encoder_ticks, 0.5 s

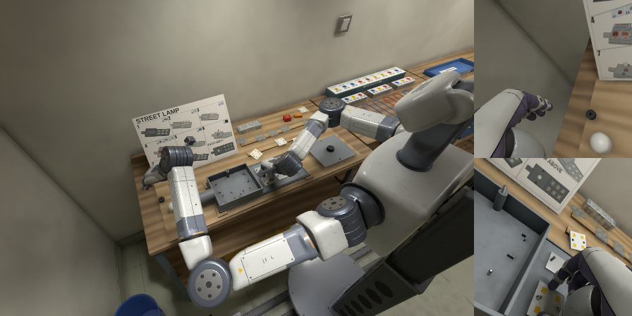R joints 83 -4 -98 103 -132 102 -61, 436 121 49, 1 2 -100, 97 -23 1, 18, tips 15 24 124, 16 69 125, 7 45 62, -10 43 56, -22 42 51. L joints 52 74 -31 100 55 -89 48, 542 512 202, 0 0 -100, -83 -55 0, 96, tips 15 12 123, 21 -106 124, 4 -106 125, -13 -107 122, -28 -104 102. Torso joints 643. Base. Camera -17 581 854, 57 -39 -72, -59 -80 -4
2990,2005,931,3215,550,3211,1357,18,15,24,124,16,69,125,7,45,62,-10,43,56,-22,42,51,2635,2888,1699,3190,2669,1036,2589,96,15,12,123,21,-106,124,4,-106,125,-13,-107,122,-28,-104,102,643,0,0,2048

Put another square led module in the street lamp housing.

3004,2011,939,3221,558,3213,1345,32,15,14,124,15,80,125,6,44,75,-10,41,65,-21,39,59,2635,2888,1699,3190,2669,1036,2589,96,15,12,123,21,-106,124,4,-106,125,-13,-107,122,-28,-104,102,643,0,0,2048
